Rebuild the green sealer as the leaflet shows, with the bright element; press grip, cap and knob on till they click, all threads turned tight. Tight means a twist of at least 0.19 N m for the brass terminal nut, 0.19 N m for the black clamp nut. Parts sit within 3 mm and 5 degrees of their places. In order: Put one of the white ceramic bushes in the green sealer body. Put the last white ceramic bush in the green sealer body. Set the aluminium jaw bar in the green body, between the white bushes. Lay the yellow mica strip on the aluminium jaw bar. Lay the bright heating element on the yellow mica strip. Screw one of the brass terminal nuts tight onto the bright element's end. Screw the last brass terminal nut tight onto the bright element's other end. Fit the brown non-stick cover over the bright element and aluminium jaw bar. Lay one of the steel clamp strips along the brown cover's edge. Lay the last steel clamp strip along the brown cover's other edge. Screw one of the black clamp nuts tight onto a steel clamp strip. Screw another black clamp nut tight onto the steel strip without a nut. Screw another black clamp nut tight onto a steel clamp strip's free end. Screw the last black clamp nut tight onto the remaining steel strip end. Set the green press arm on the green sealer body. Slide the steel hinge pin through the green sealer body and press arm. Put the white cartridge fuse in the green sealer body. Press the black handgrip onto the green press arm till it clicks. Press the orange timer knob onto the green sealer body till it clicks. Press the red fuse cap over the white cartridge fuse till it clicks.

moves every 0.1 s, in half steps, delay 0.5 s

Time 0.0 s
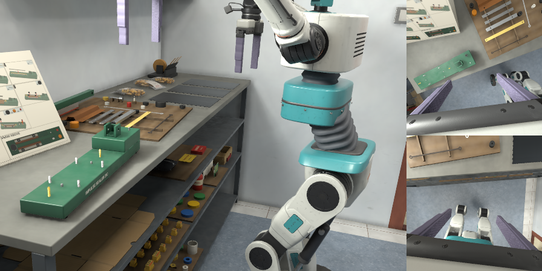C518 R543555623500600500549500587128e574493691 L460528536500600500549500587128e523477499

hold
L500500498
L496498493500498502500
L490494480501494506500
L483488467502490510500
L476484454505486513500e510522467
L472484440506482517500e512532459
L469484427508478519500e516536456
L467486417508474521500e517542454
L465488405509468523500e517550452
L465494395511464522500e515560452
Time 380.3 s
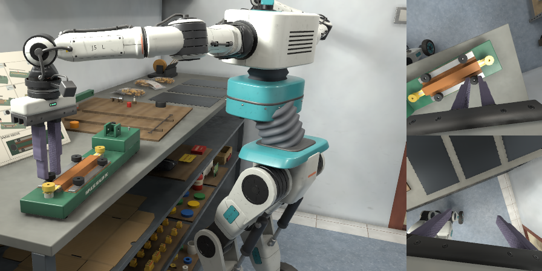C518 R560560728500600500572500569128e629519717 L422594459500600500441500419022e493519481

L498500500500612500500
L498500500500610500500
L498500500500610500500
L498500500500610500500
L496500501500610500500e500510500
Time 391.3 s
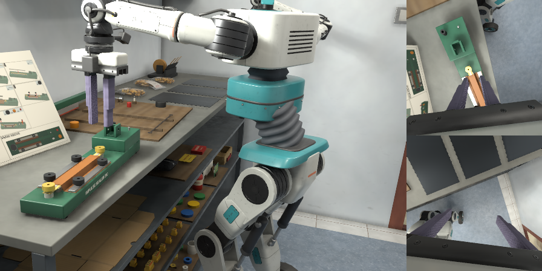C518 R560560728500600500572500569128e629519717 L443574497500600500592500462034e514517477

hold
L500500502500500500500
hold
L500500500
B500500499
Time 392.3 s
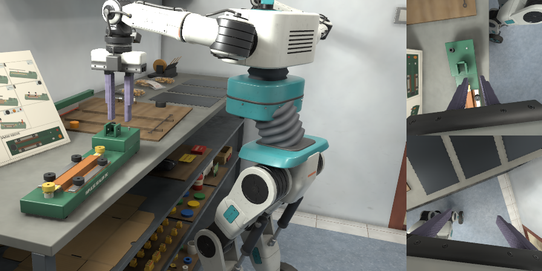C518 R560560728500600500572500569128e630519717 L451575511500600501598500481034e517517477

R502500500 B500500438
B500500432
L500500502 B500500427
B500500425
R502500500 B500500425
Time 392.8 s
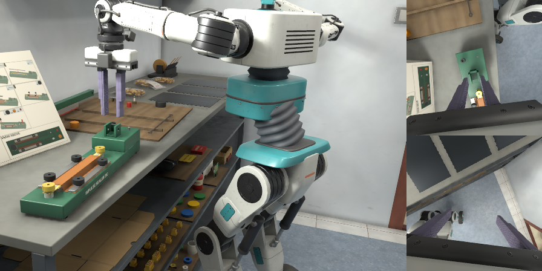C518 R575560727500600500580500561128e640519711 L442575524500600501596500470034e507517482

B500500428
R500500500 B500500433
B500500439
B500500448
B500500459
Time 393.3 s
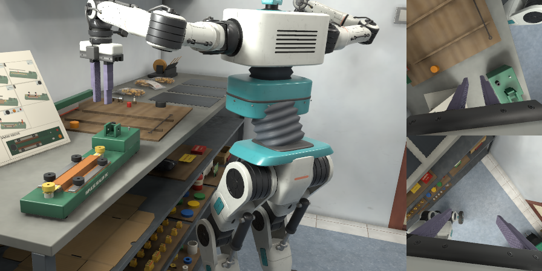C518 R610560720500600500593500537128e669519688 L428575560501600500584500446034e480516501

R498500500 L500500498 B500500470
B500500483
R498500502 L499500496
hold
hold
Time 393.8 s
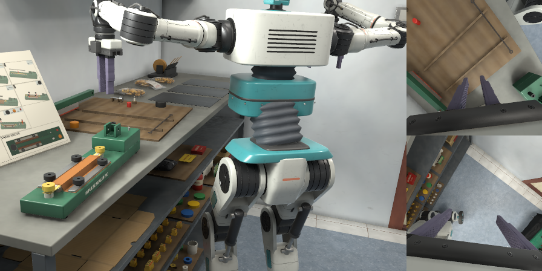C518 R639560707500600500599500515128e689519660 L424575593501600500569500428034e460516525

R500500500
hold
hold
L491500506500492500500
L480500514500486500500
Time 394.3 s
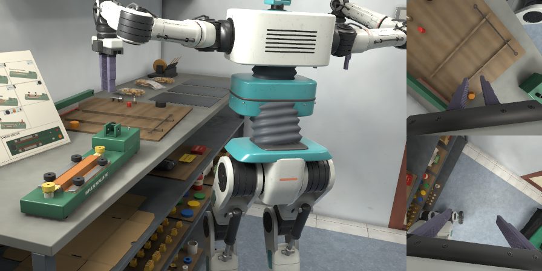C518 R643560704500600500599500511128e692519653 L424575598501600500566500425034e457516531

L460502526500480500500
L442500538498476500500
L430500547498474500500
L423500552500472502500
L419498553500472502500
L419498553500474502500
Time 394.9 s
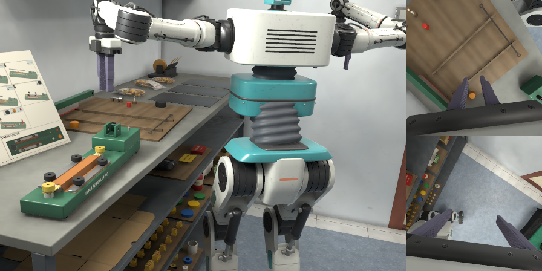C518 R643560704500600500599500511128e692519653 L422575599501600500570500429034e455516533

L419498555500474502500
L419496553500472502500
L424496550501472504500
L433496542499474504500
L453496530498480502500
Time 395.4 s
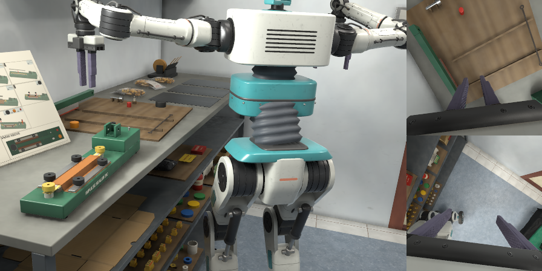C518 R643560704500600500599500511128e692519653 L401575613501600500587499450034e441516548

L471496520500484502500
L486500509
L494504501
L498504498500498502500
hold
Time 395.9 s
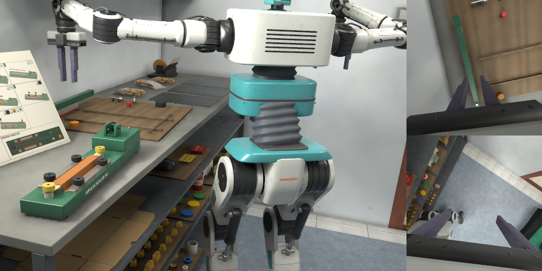C518 R643560704500600500599500511128e692519653 L381574626501600500596499473034e430521570

hold
L502530500
L502558500500502500500
L500570500
L500568502
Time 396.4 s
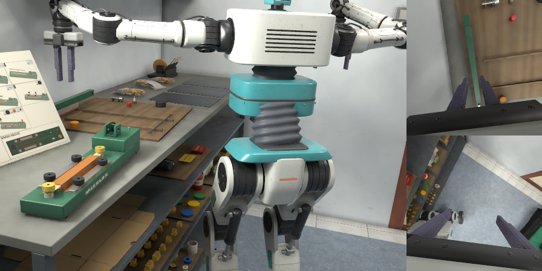C518 R643560704500600500599500511128e692519653 L378575628500600500598500479034e429522575

L502562502
L500554500
L500534498
L500514500
hold
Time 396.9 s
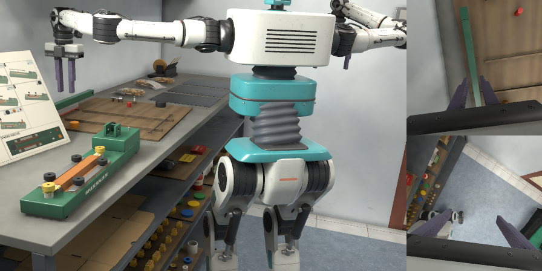C518 R643560704500600500599500511128e692519653 L379587628500600500598500478034e430522573

hold
L500500500500500500466
hold
hold
hold
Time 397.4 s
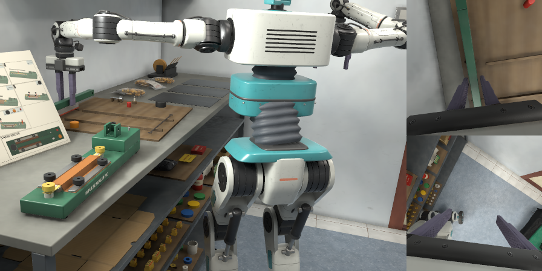C518 R643560704500600500599500511128e692519653 L379597628500600500598500479034e430522573

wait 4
L503480495500502500500
L510460488500504500500
L525450471500506500500
L543450452500508500500e523478434
L561452437502510500500e534480416
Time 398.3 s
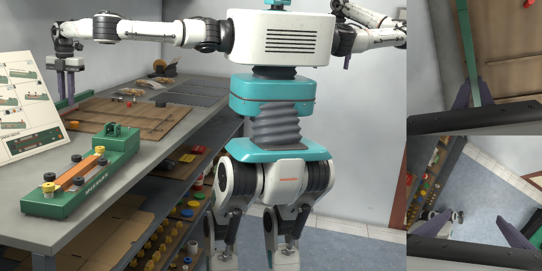C518 R643560704500600500599500511128e692519653 L379597628500600500598500479022e430522573

L572458430502512498500e545474411
L580464431500514498500e550474416
L588464439498514498500
L596464458500514498500
L600466478499516496500
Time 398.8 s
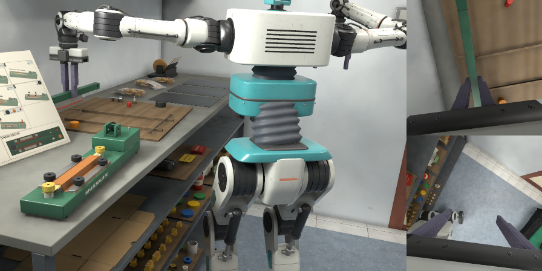C518 R643560704500600500599500511128e692519653 L386586620499600500596501473022e433518564

L598468511499516496500
L594472542500516498500
L583476567500514498500
L570480582502514498500e453514552
L556484587502512498500e445520570
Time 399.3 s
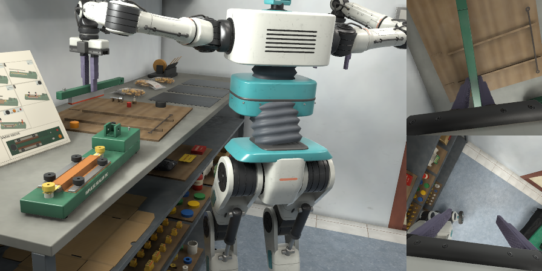C518 R643560704500600500599500511128e692519653 L409577605499600500592501461022e447512542

L543486581502510498500
L531488563502508498500
L519490545502508500500
L509494525
hold
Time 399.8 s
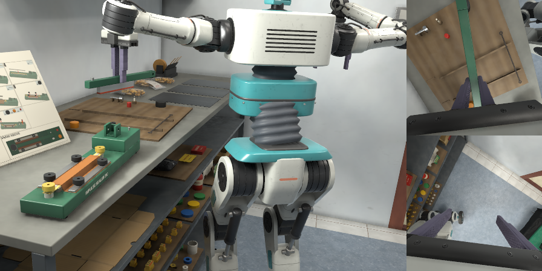C518 R643560704500600500599500511128e692519653 L431570620500600500586500448022e445512544

hold
hold
B500500503
B500500511
B500500521
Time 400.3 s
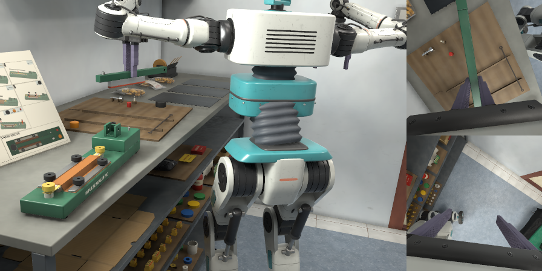C518 R643560704500600500599500511128e692519653 L437568633500600500582500443022e435516559

R498500500 L500498498 B500500533
B500500543
B500500553
R500500500 L500500498 B500500561
B500500567
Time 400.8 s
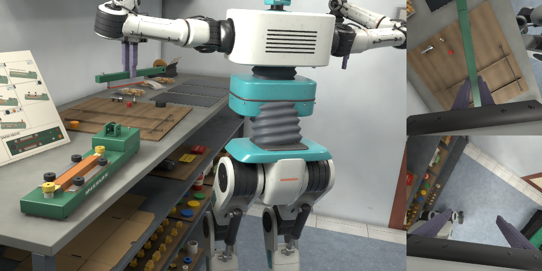C518 R641560706500600500599500513128e691519655 L436568630500600500584500445022e436516557

R498500500 L500498498 B500500572
B500500576
B500500578
B500500577
B500500575
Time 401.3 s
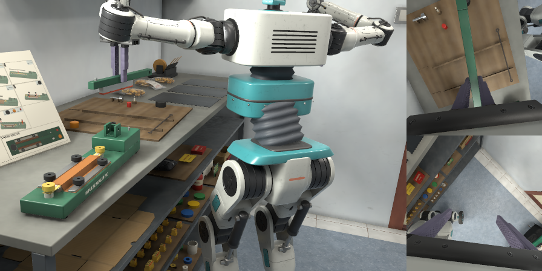C518 R617560718500600500595500531128e678519676 L432568604500600501593500462022e444516534

B500500572
B500500567
B500500560
B500500552
R502500502 L500498502 B500500543
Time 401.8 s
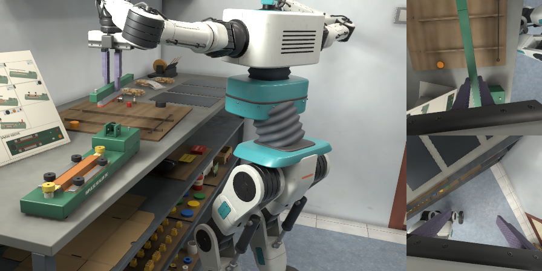C518 R579560727500600500582500557128e650519705 L435568564500600501600500490022e466516502

B500500533
B500500522
R502500500 L500498502500500498500 B500500511
R504500501 L498498502
R502500502
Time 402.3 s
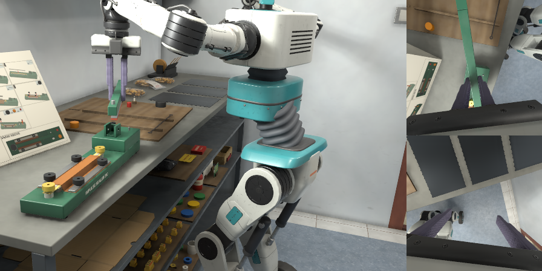C518 R548560726500600500566500575128e620519722 L445568535500600501599500513022e492516480

hold
hold
L497492484500504500500
L491484467500510502500
L485486448501512504500
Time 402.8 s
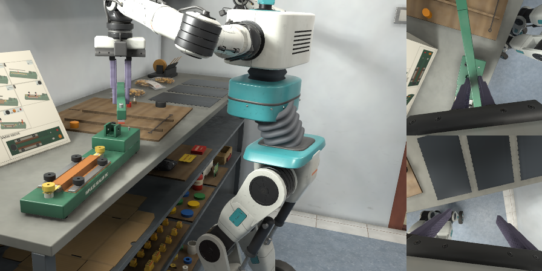C518 R541560725500600500562500578128e611519725 L448568528501600500598499519022e499516475

L482492430501514504500
L479498416501516504500
L476500409499516506500
L475504407499516506500
L475508407499516506500e527504494
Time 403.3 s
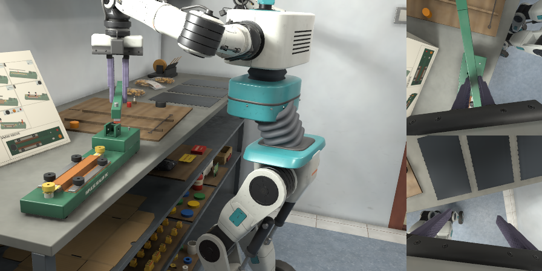C518 R541560725500600500562500578128e612519725 L447566524500600501599500514022e501515475

L475512407499516506500
L476516409499516504500
L479520416497516505500
L482524430497514505500
L486528450497512505500
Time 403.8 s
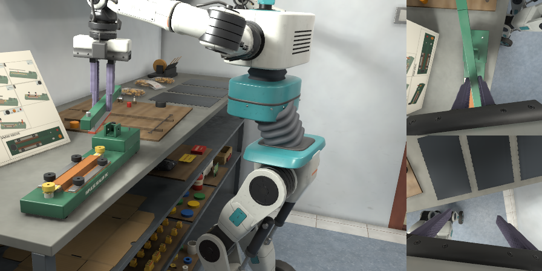C518 R541560725500600500562500578128e612519725 L440567500496600502600504499022e512513473

L490528469499510504500
L495520485
L499512496
hold
hold
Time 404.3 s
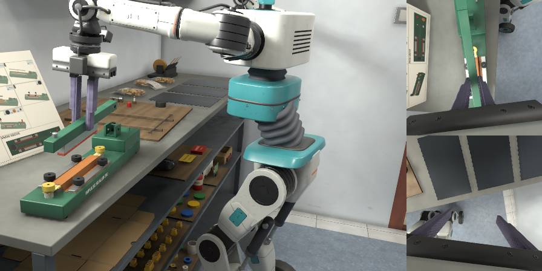C518 R541560725500600500562500578128e612519725 L435573478492600502598508484022e515514472

hold
hold
L500500500
L500504500
L500508502500502500500
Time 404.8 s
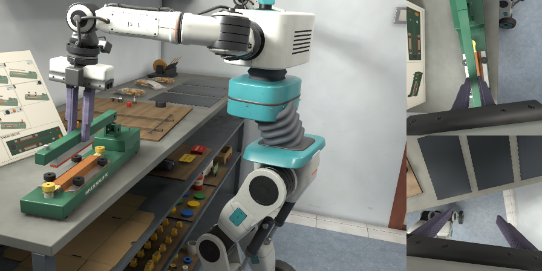C518 R541560725500600500562500578128e612519725 L434577475491600502598510481022e515514472

L500508502
L500508500
L502508500
L502510500
L500510500
L500508500
L502508500
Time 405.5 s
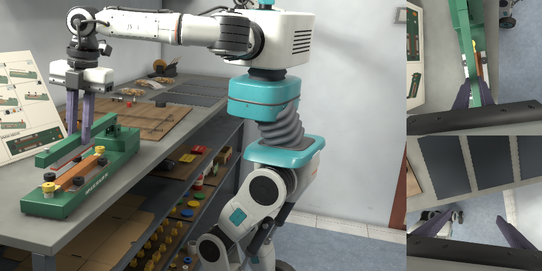C518 R541560725500600500562500578128e612519725 L434580475491600502598509480022e515514472

L504506499
L508504498
L508504498
L506506499497500496500
L502506500496502493500
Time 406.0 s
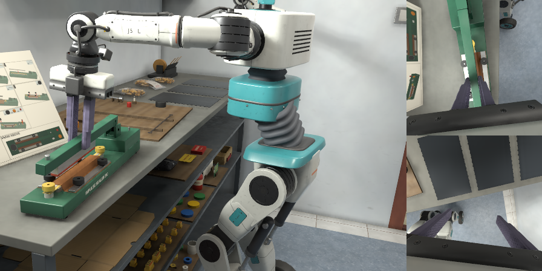C518 R541560725500600500562500578128e612519725 L434582475491600504598510480022e515515472

L500508500496504491500
L498508500496502491500
L498506500498502490500
L496506503498502492500
L498508502
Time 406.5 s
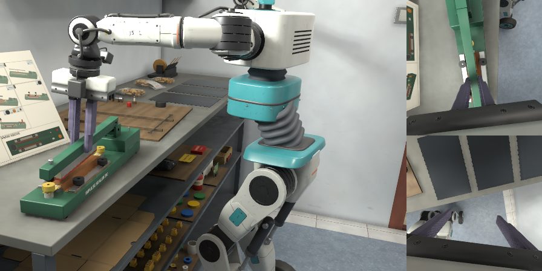C518 R541560725500600500562500578128e612519725 L435584475492600503598508482022e516515472

L501510504
L501508506
L502504508
R500500500
hold
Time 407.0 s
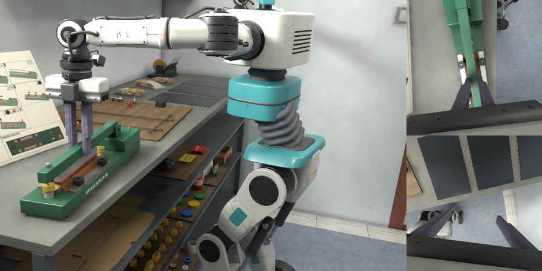C518 R541560725500600500562500578128e612519725 L435586475501600499598499480022e509515473

hold
L500498500500500500500
hold
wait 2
L500500500500500500510
L500500500500500500508
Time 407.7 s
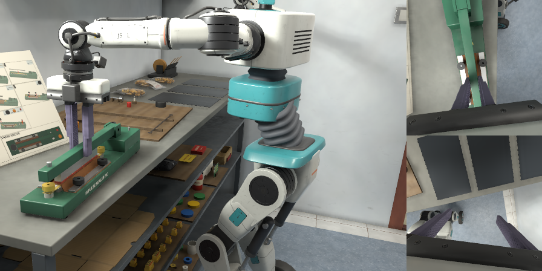C518 R541560725500600500562500578128e612519725 L435587476500600499598500480022e509515473

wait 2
L500498500
L500480502502500500500
L501462504500498500500
L500454508500490500500
L498458519500480498500
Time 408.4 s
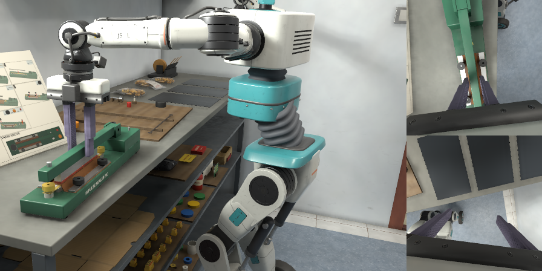C518 R541560725500600500562500578128e612519725 L435587476500600499598500480030e510515473

L493468536500470498500
L492476551500466500503
L492484561500464500500
L491490567500464500500
L490494571500464500500
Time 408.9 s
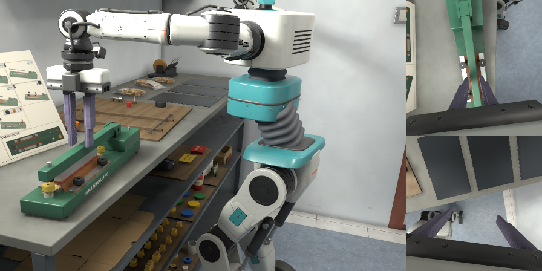C518 R541560725500600500562500578128e612519725 L435580477500600499599500483030e510514473

L488496574502462500500
L488500574502462500500
L491502575500464500500
L491504575500464500500
L489508576502462500500
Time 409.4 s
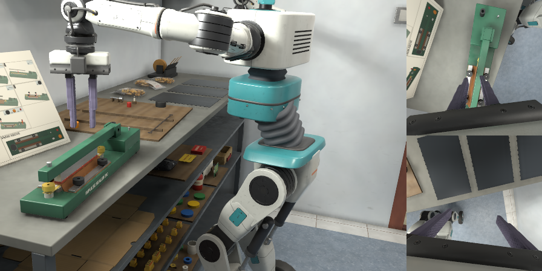C518 R541560725500600500562500578128e612519725 L433574491500600499599500515033e505514474

L489510576502462500500
L489512576500464500500
L488516574500464500500
L490520571500464500500
L491522569502464500500
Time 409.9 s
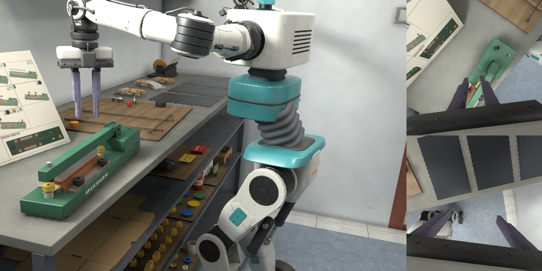C518 R541560725500600500562500578128e612519725 L430574511500600499588500548033e495517477

L492526563502464500500
L492532553500466500500
L494534542500470500500
L495532527500476500500
L499528515500482500500
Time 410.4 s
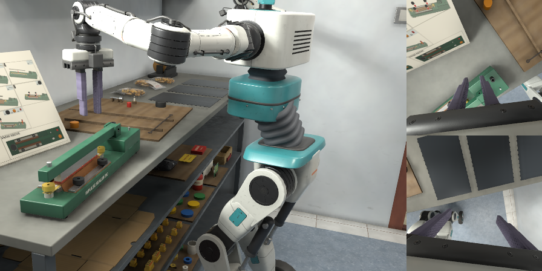C518 R541560725500600500562500578128e612519725 L426578532501600499566500575033e482523483

L499516504
hold
L500500500
hold
hold
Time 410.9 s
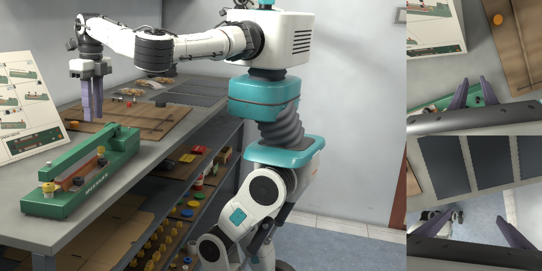C518 R541560725500600500562500578128e612519725 L425586545501600499541500591033e474528490

B500500494
B500500482
B500500469
R502500502 L500500502 B500500458
L500500502 B500500448
R502500500 L500500502 B500500439
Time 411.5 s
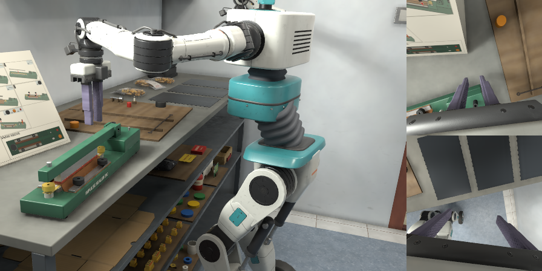C518 R541560725500600500562500578128e612519725 L424588545501600500538500593033e474528490

B500500433
L500500502 B500500428
B500500425
R502500500 B500500424
B500500426
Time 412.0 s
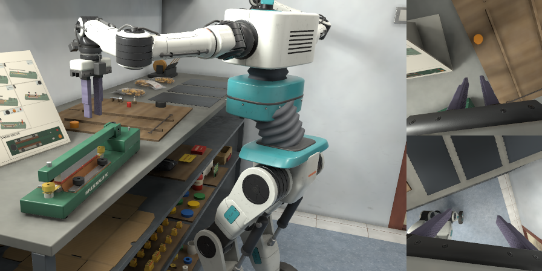C518 R562560728500600500573500568128e628519718 L419588567501600499551500586033e461528503

R500500500 B500500430
B500500436
B500500444
B500500453
L498500498502500500500 B500500464
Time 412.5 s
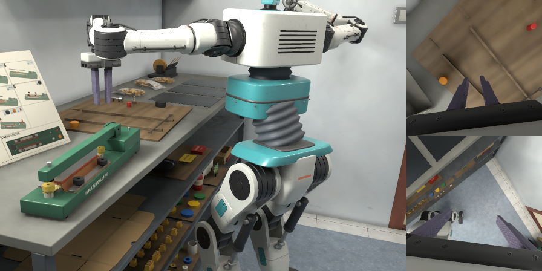C518 R599560724500600500589500545128e660519696 L418588610501600499573500568033e440528535

R498500500 B500500476
L500500498 B500500489
R496500501 L500500498
hold
hold
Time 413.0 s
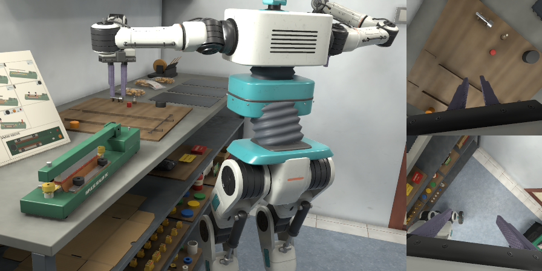C518 R627560714500600500597500525128e681519672 L425588641501600499586500551033e430528566

hold
L499494504500494500500
L498490511500486500500
L498488523500480500500
L497490533500476500500
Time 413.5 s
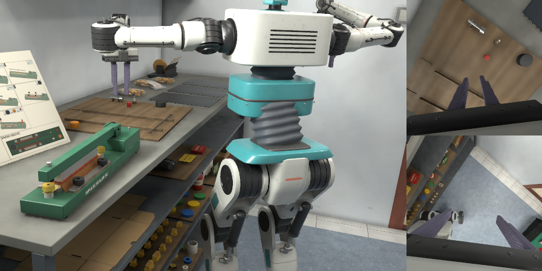C518 R630560712500600500598500522128e684519667 L426588645501600499588499548033e429528571

L495494544500472500500
L492498553500468500500
L493500556500466500500
L493502558500466502500
L491504559500468502500
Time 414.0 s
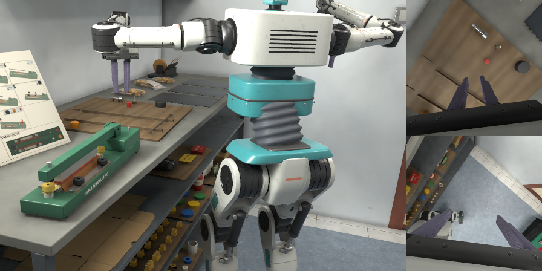C518 R630560712500600500598500522128e684519667 L426586649501600500582499558033e429529574

L491508559500468502500
L491512559500466502500
L493514556500468502500
L495516548500470502500
L495520538502474502500
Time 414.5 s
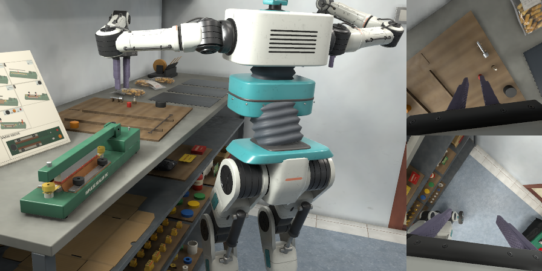C518 R630560712500600500598500522128e684519667 L424586663501600499560500580033e429534589

L495522526502478502500
L497520515500484500500
L499516506500492500500
L500512502
hold
